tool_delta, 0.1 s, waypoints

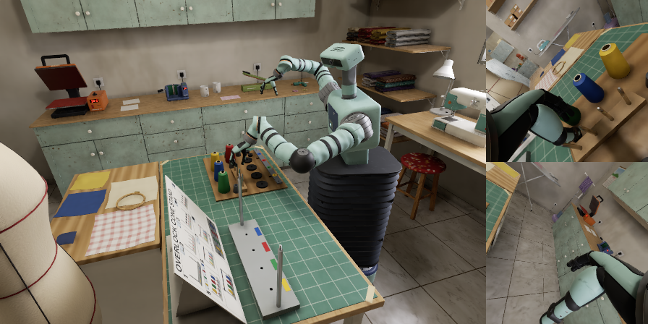R 141 466 1712, 0 100 0, -89 0 45, 81, tips 13 -10 103, 18 89 104, 3 90 105. L -45 626 1129, 0 100 0, 96 0 29, 20, tips 13 -23 104, 20 -55 105, 5 -56 105. Base. Camera 1607, -2 48 88, 100 4 0

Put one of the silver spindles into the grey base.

R500500500500500499500 L500500506500500502501t500500500i500500500m500500500 B501501500
